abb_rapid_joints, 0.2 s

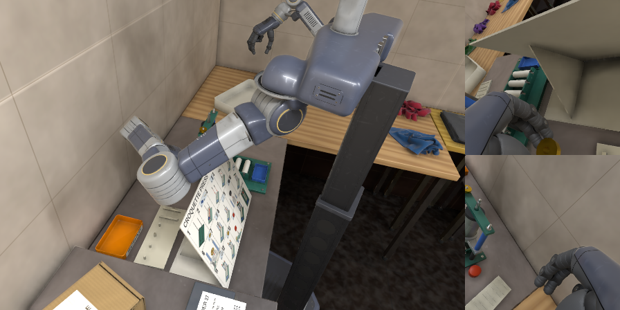R joints 82 72 -54 90 96 -97 -40, 422 -403 1238, 0 0 -100, 71 71 0, 42, tips 15 18 125, 24 76 125, 7 75 125, -10 41 66, -22 39 59. L joints 55 64 -101 78 104 -78 -100, 401 195 969, 0 0 -100, 49 87 0, 21, tips 16 -28 124, 23 -64 125, 6 -63 125, -10 -42 56, -22 -42 51. Torso joints 756. Base. Camera -123 825 1744, 34 -69 -63, -85 -52 10
T_ROB_R: MoveAbsJ [82.2,72.3,-54.5,89.8,96.1,-96.6,-39.6], vmax, fine, tool0;
T_ROB_R: g_MoveTo 42.3;
T_ROB_R: Set_thumb [15.1,18.2,124.5];
T_ROB_R: Set_index [23.7,76.1,124.9];
T_ROB_R: Set_middle [6.7,75.0,124.9];
T_ROB_R: Set_ring [-9.7,40.6,65.9];
T_ROB_R: Set_little [-21.6,39.4,59.2];
T_ROB_L: MoveAbsJ [54.6,64.1,-101.1,77.7,103.8,-78.4,-99.7], vmax, fine, tool0;
T_ROB_L: g_MoveTo 20.9;
T_ROB_L: Set_thumb [15.5,-27.7,123.9];
T_ROB_L: Set_index [23.2,-64.4,125.0];
T_ROB_L: Set_middle [5.8,-63.0,125.1];
T_ROB_L: Set_ring [-9.7,-42.3,56.0];
T_ROB_L: Set_little [-21.8,-41.6,51.1];
Set_torso [755.6];
Set_base [0.0,0.0,0.0];

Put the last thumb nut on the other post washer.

T_ROB_R: g_MoveTo 42.6;
T_ROB_R: Set_thumb [15.0,18.3,124.5];
T_ROB_R: Set_index [23.7,76.5,125.8];
T_ROB_R: Set_middle [6.7,75.1,124.9];
T_ROB_R: Set_ring [-9.8,40.2,65.4];
T_ROB_R: Set_little [-21.4,39.5,59.3];
T_ROB_L: MoveAbsJ [55.1,65.2,-100.0,82.7,103.9,-73.1,-87.3], vmax, fine, tool0;
T_ROB_L: g_MoveTo 6.1;
T_ROB_L: Set_thumb [17.4,-47.0,117.9];
T_ROB_L: Set_index [22.4,-54.8,122.0];
T_ROB_L: Set_middle [5.4,-54.9,121.3];
T_ROB_L: Set_ring [-9.9,-42.1,56.1];
T_ROB_L: Set_little [-21.1,-40.9,51.4];
Set_base [-0.2,0.1,0.0];
